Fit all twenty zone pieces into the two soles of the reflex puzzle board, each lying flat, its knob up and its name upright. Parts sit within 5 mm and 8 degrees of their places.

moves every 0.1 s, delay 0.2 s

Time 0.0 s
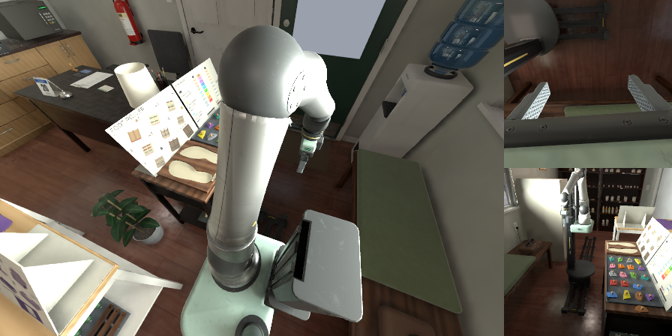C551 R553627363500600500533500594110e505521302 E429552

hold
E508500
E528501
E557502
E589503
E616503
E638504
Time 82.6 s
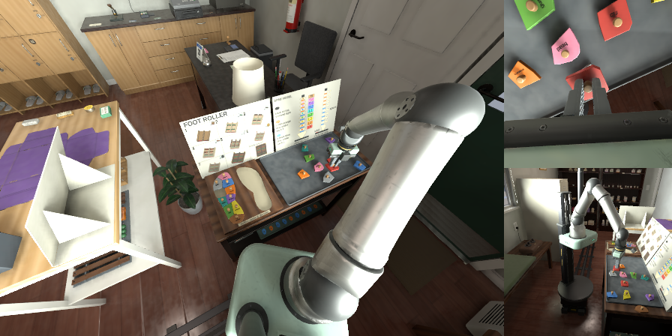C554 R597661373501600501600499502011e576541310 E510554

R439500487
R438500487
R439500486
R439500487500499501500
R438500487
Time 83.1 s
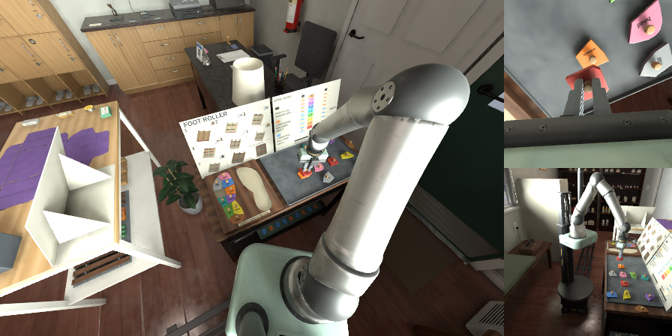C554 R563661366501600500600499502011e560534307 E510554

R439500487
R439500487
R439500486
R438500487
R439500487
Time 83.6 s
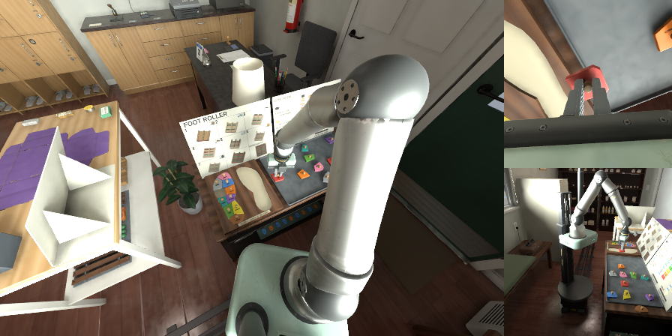C554 R529662359500600500600500503011e543531306 E510554

R439500487
R439500487
R439500487
R440500487
R444502488
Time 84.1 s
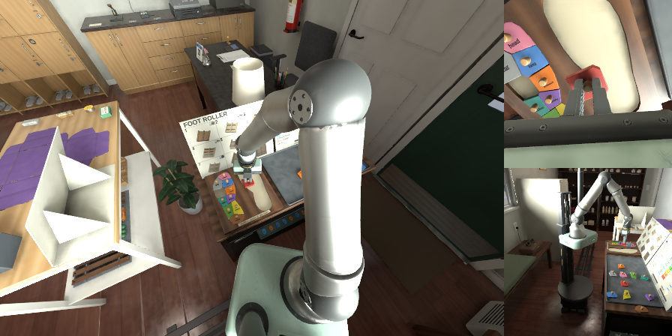C554 R495661352500600500600500503011e526532305 E510554

R451504489
R466506493
R481507496
R493506498
R498502500500499500500
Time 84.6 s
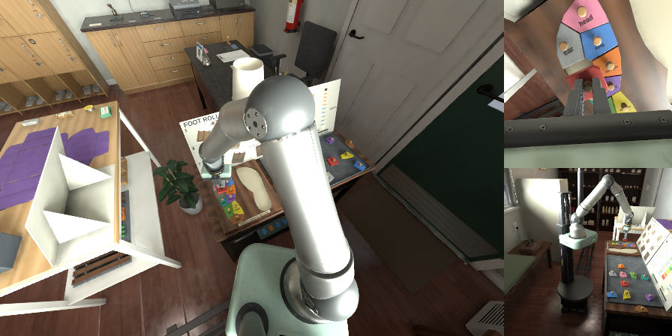C554 R467663346500600500600500503011e511537305 E510554

hold
hold
R501506500500500501500
R501513500501500501500
R501515500502499501500
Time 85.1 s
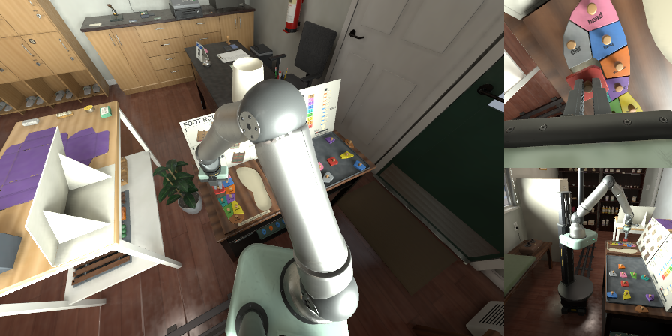C554 R465665346500600500600500504011e510538305 E510554

R500514500
R500511500
R500509500
R501508500
R500507501
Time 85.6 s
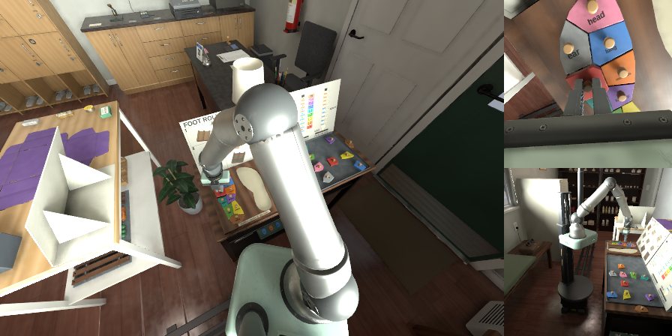C554 R465672346499600502600501505011e507541308 E510554

R500504500
hold
hold
hold
R500501500500500500514
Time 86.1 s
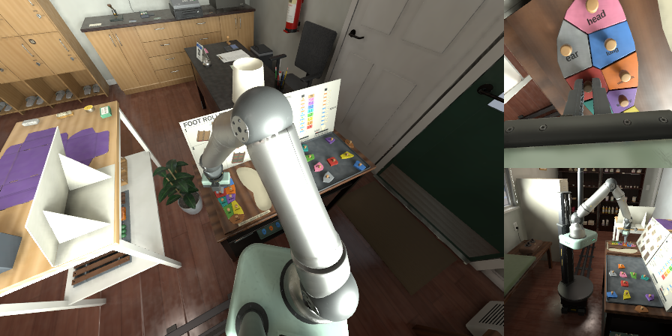C554 R465674346499600502600501504011e506543309 E510554

hold
hold
hold
R500495500
R500487500
R507480502500502500500
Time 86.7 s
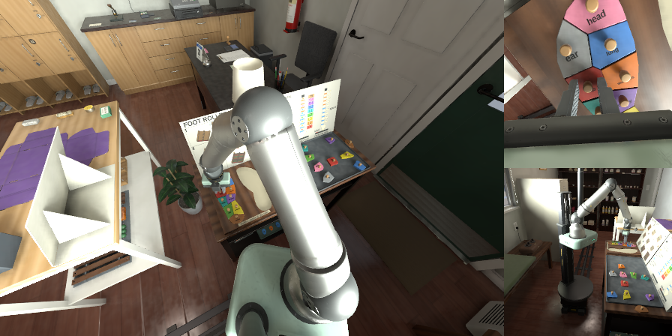C554 R465675346499600502600501504025e506543309 E510554

R521474507500506500500
R537477512500514500500
R551487515499523500500
R558496517499529500500
R560499518499532500500
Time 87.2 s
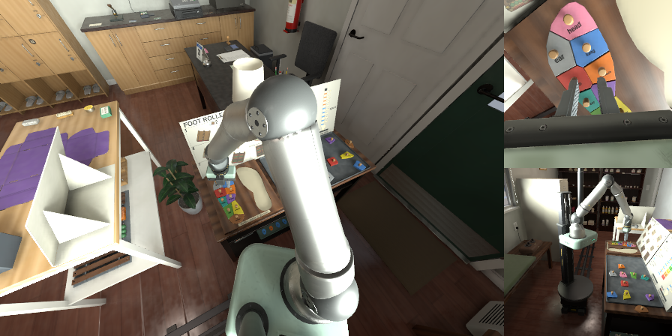C554 R474664349499600503600501493025e514536305 E510554

R559500517500533500500
R560500518500533499500
R560500518499533499500
R560500518499533500500e523501508
R560500518500532500500
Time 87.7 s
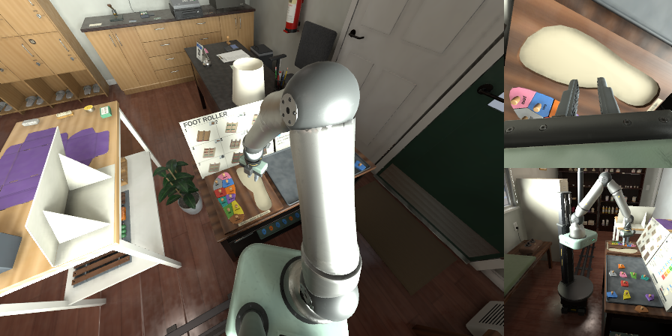C554 R507663358500600502578501438025e526533305 E510554

R560500518500532500500
R559500518500533500500
R560500517500533500500
R560500518500532500500
R559500518500532500500
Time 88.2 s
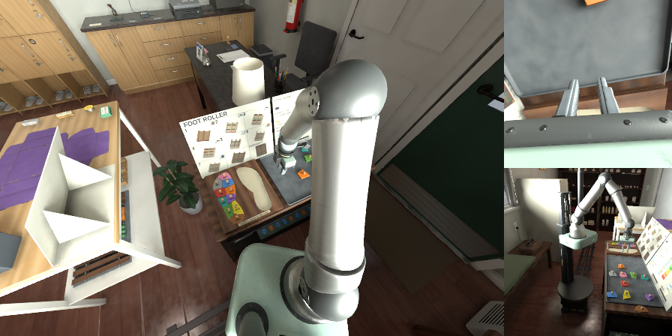C554 R541663368500600500526500403025e537534310 E510554

R559501518500532500500
R560501517500532500500
R557504517500527500500
R550508515500519500500
R537512511500511499500
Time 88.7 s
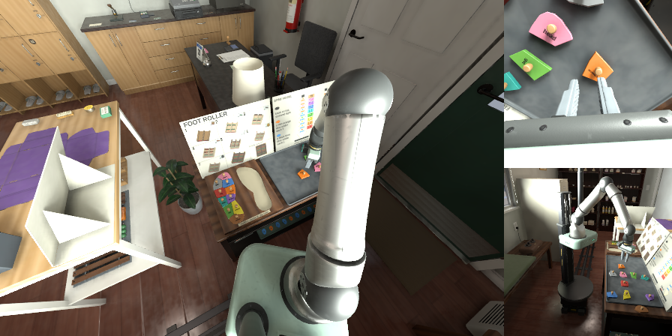C554 R574663377500600500464500407025e548541318 E510554

R521515506501505499500
R508513502
hold
hold
hold
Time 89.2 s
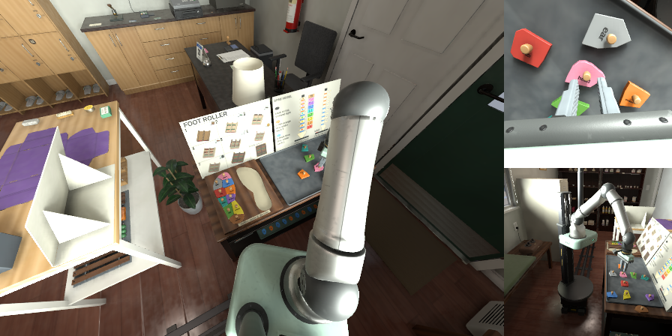C554 R591669382500600500446500416025e555550326 E510554

R500508501
R500515501
R501516500
R501512500
R500509501
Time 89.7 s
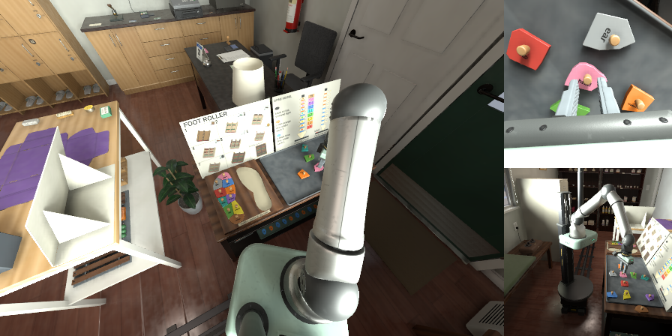C554 R591673382500600500446500416025e556552327 E510554

R499505501500500500475
hold
R500501500
hold
R500499499
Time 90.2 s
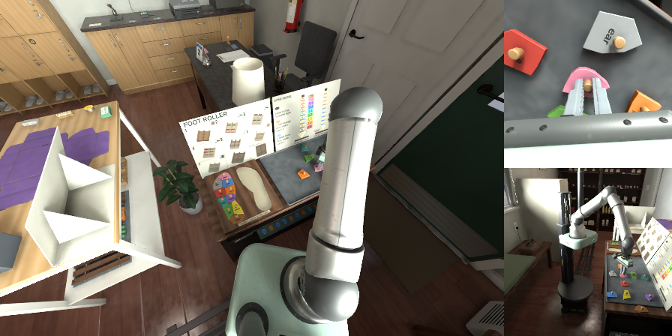C554 R591677383500600500446500416011e557554329 E510554

R500493499
R499484500500499500500
R493472500500496500500
R485465500500491500500
R471472498499478500500
R460485498499467500500
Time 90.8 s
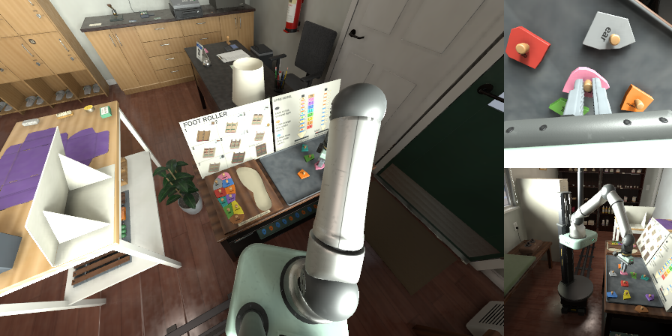C554 R590670382500600500448500414011e555550326 E510554

R457493498500462500500
R457497498500460500500
R458500498500460500500
R457500498499460501500
R458500498499460501500
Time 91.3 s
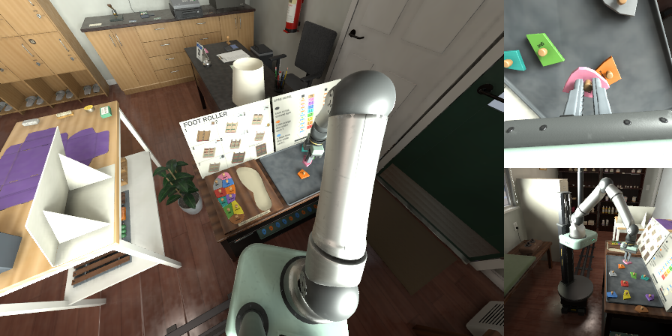C554 R570661382500600500507500400011e549541318 E510554

R458500499500460500500
R458500498501460500500
R457500497500460500500
R457500498500460500500e497500501
R458500498500461500500
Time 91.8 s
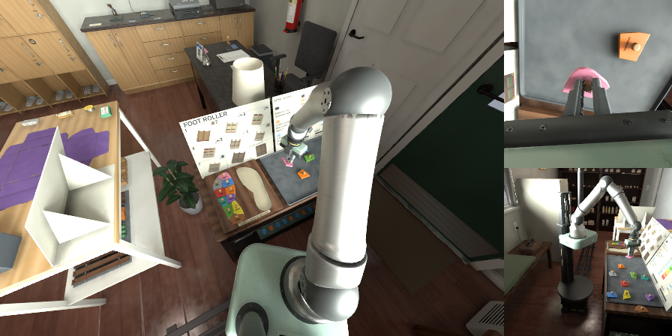C554 R546661381500600500575500434011e545539316 E510554

R459500498500461501500
R457500498500460501500
R458500498500460500500
R458500498500460500500
R457501498500460500500
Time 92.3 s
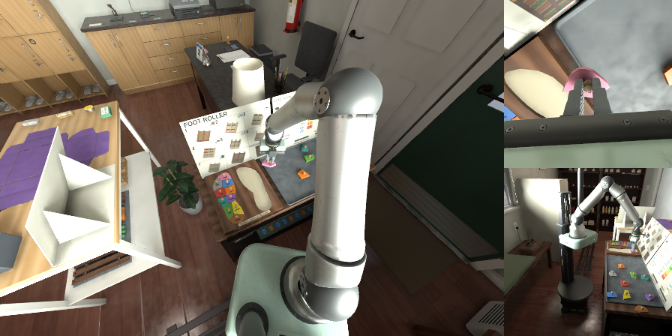C554 R522662380500600500600500505011e542540317 E510554

R457501498500462500500
R457501498500467500500
R459503498500474500500
R469506498500485500500
R482508499
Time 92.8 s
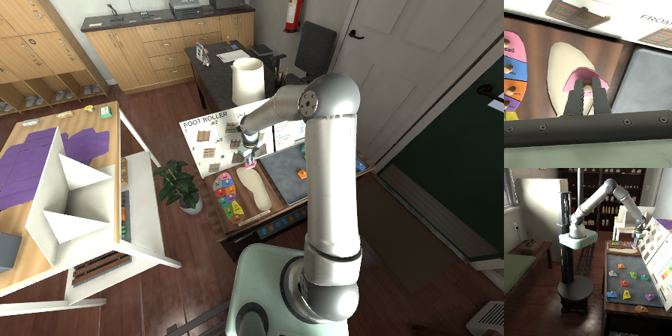C554 R499662379500600500571500571011e536544321 E510554

R493505500
R498502500
hold
hold
R501507499
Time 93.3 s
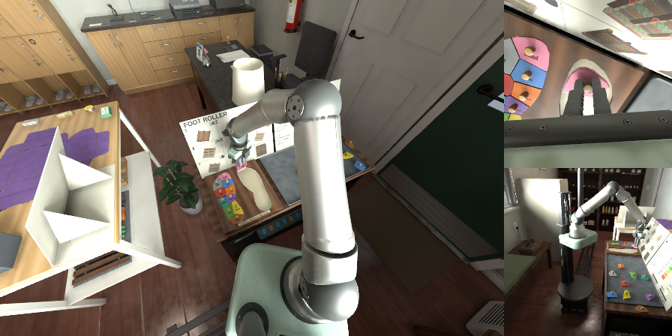C554 R489665378500600500561500580011e532548324 E510554

R501513499500499501500
R501515499
R501514499
R500512500
R500509501
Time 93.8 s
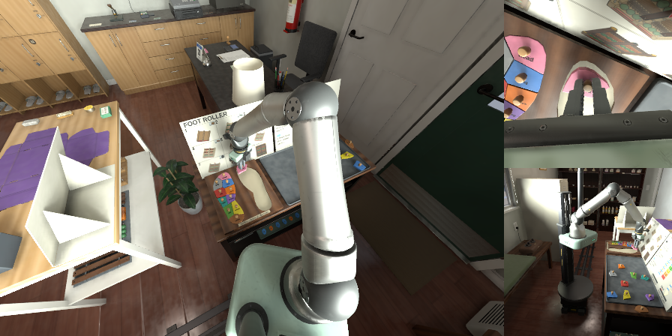C554 R490670378499600500560501580011e532550326 E510554

R499508502
R497507502
R498504502
hold
hold
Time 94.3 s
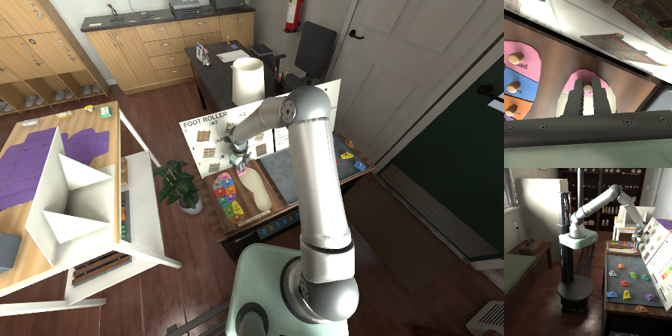C554 R489675378499600500560501580011e530553328 E510554

R499501500500500500514
hold
R500500500
hold
R500499499
R500493500
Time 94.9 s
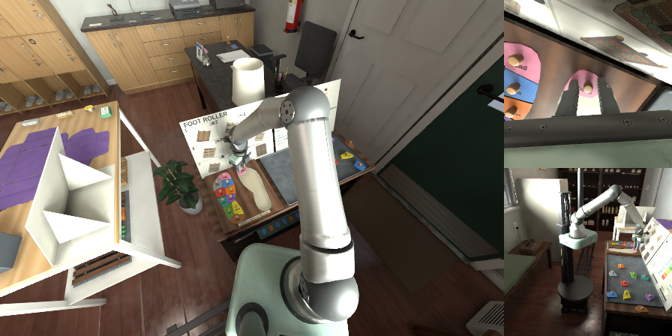C554 R489675379499600500560501580025e530553328 E510554

R502485500
R512477499
R525474497
R541480496500499500500
R552491495
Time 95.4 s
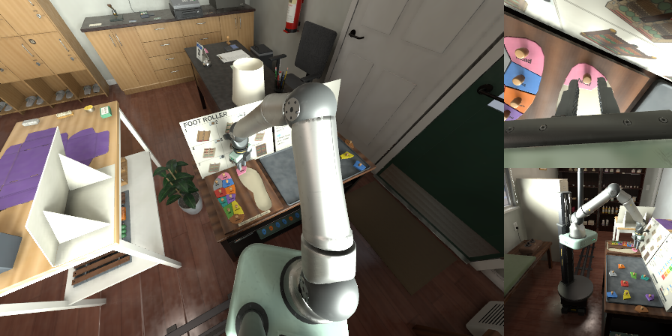C554 R491669378499600500560501580025e533549325 E510554

R558497495500499500500
R559499494500499500500
R559500494500498500500
R559500495
R559500495500499499500
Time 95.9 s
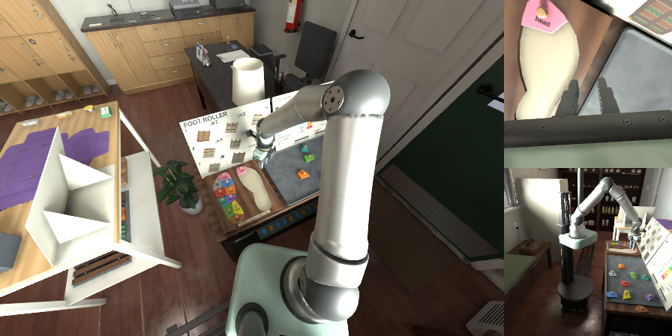C554 R519663375499600500559500581025e548541318 E510554

R559500494500499499500
R558500494
R558500494500499500500
R559500494500498500500e532502488
R559500494e531504489
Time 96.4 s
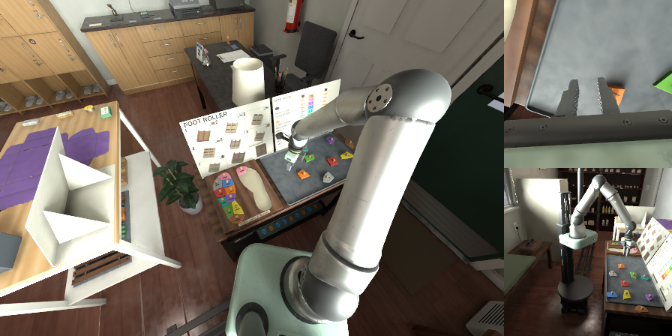C554 R552663372500600500557500582025e564538311 E510554

R559501495500499499500e528505490
R557503495500499499500
R551507495500499500500
R542511495
R527513497
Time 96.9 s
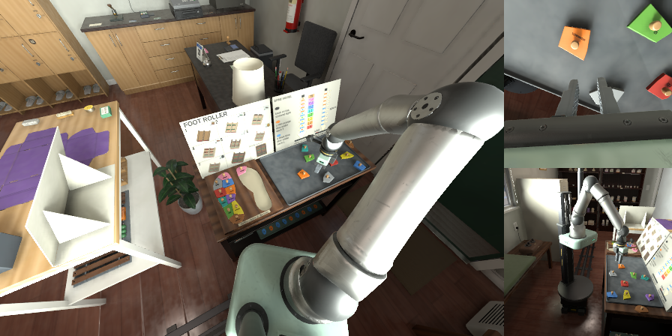C554 R584663369500600500555500584025e581540305 E510554

R512514499
R503509501
hold
hold
R500506499
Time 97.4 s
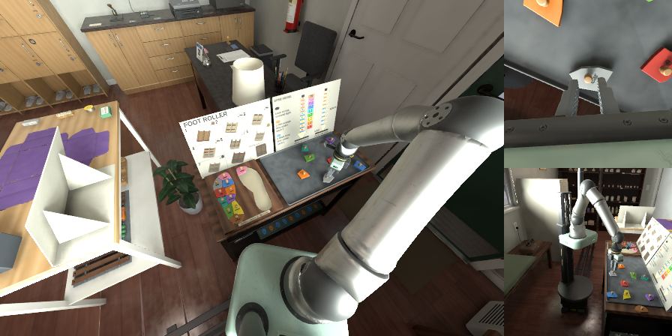C554 R597670367499600500554500584025e588545306 E510554

R501513499
R501515499
R501513500
R501509499
R500505500500500500475
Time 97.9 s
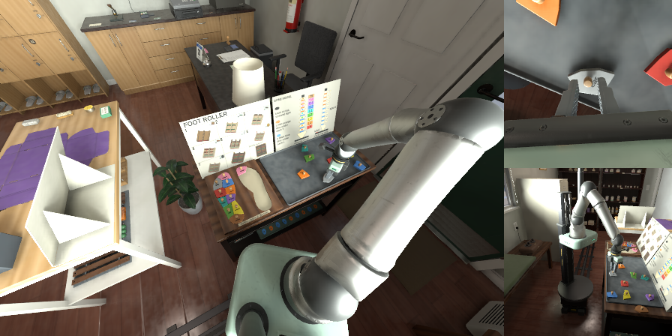C554 R597674367500600500554500584025e589547308 E510554

hold
hold
R500501500
R500500500
R500494500
R499485500
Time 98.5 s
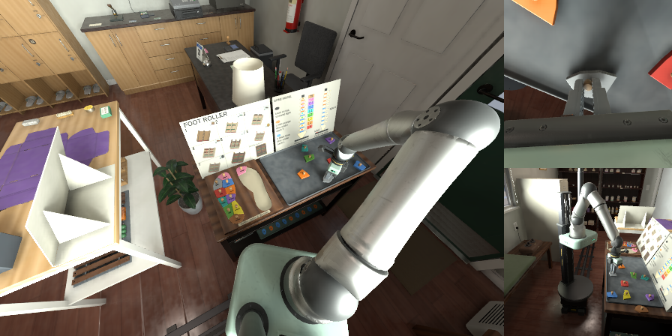C554 R597677367500600500554500584011e590549309 E510554

R493472501500502500500
R485465502499505500500
R467472503499515500500
R450485505500524500500
R441494506500528500500
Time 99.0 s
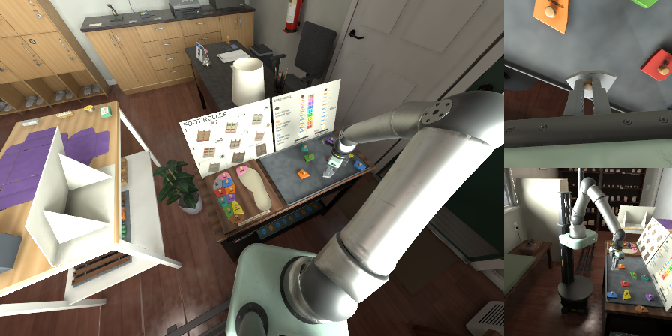C554 R592664368500600500560500580011e585542305 E510554

R440498506500530500500
R440500506500531500500
R440500505500531500500
R441500505500531500500
R441500506500531501500
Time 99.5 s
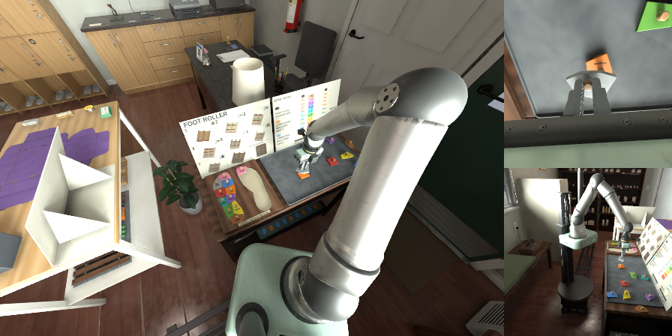C554 R560662371500600500593500536011e565536309 E510554

R440499506500531501500
R440500506500531500500
R440500506500531500500
R442501506500530500500
R446502505500524500500
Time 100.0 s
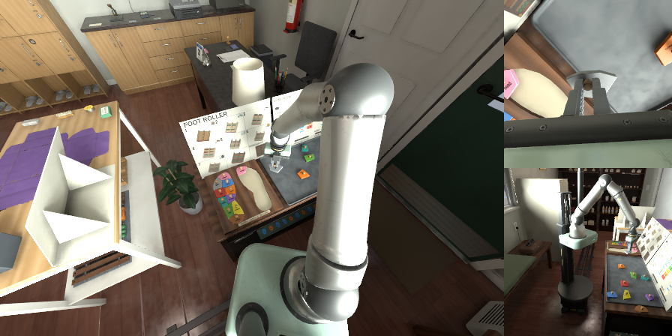C554 R527662374500600500597500477011e543537313 E510554

R454503504500516501500
R469506502500509501500
R483508502
R493505501
hold
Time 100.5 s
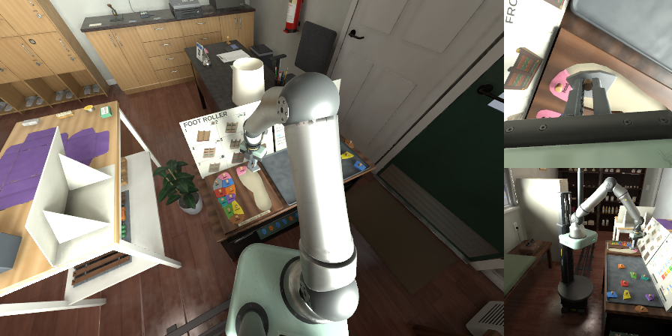C554 R503664376500600500584500447011e526541316 E510554

hold
hold
R500507500500501499500
R501513500
R500515500500501499500e499508507
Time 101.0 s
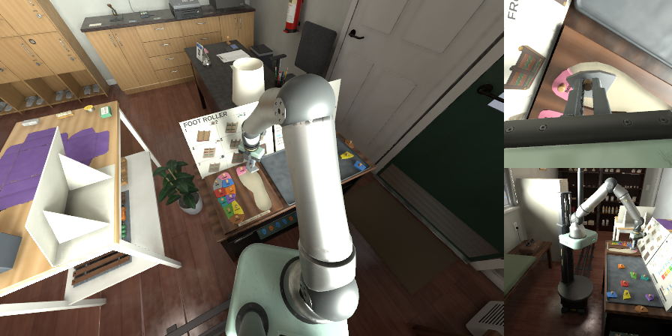C554 R502665377500600500584500446011e525542317 E510554

R500514499
R500511500
R500509500
R500508502
R500507504500499500500
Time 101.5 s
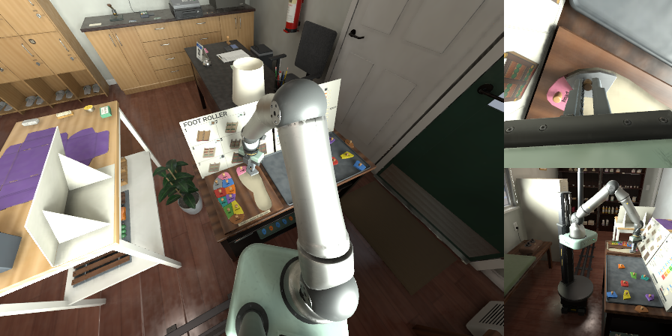C554 R502672377501600500584499445011e523546320 E510554

R500504503
hold
hold
R500500500
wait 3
R500500500500500500514
hold
hold
